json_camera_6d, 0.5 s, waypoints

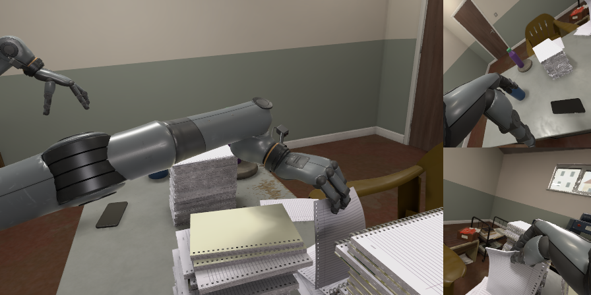R 240 103 617, 63 76 19, 47 -17 -86, 0, tips 16 39 125, 24 53 126, 6 52 126, -13 47 121. L -506 -129 992, 8 94 33, -86 23 -45, 96, tips 17 13 122, 29 -106 123, 6 -107 125, -18 -107 121. Camera 1300, -8 -94 -33
{"right": {"position": [0.240, 0.103, 0.617], "rotation": [0.620, -0.631, 0.465, 0.470, -0.175, -0.865], "gripper": 0.000, "thumb": [0.016, 0.039, 0.125], "index": [0.024, 0.053, 0.126], "middle": [0.006, 0.052, 0.126], "ring": [-0.013, 0.047, 0.121]}, "left": {"position": [-0.506, -0.129, 0.992], "rotation": [0.499, 0.246, -0.831, -0.863, 0.227, -0.451], "gripper": 0.096, "thumb": [0.017, 0.013, 0.122], "index": [0.029, -0.106, 0.123], "middle": [0.006, -0.107, 0.125], "ring": [-0.018, -0.107, 0.121]}}

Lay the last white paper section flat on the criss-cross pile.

{"right": {"position": [0.223, 0.169, 0.738], "rotation": [0.621, -0.631, 0.465, 0.470, -0.175, -0.865], "gripper": 0.000, "thumb": [0.019, 0.061, 0.117], "index": [0.023, 0.040, 0.121], "middle": [0.006, 0.045, 0.123], "ring": [-0.013, 0.047, 0.121]}, "left": {"position": [-0.506, -0.128, 0.992], "rotation": [0.498, 0.246, -0.831, -0.864, 0.226, -0.450], "gripper": 0.096, "thumb": [0.017, 0.013, 0.122], "index": [0.029, -0.106, 0.123], "middle": [0.006, -0.107, 0.125], "ring": [-0.018, -0.107, 0.121]}}
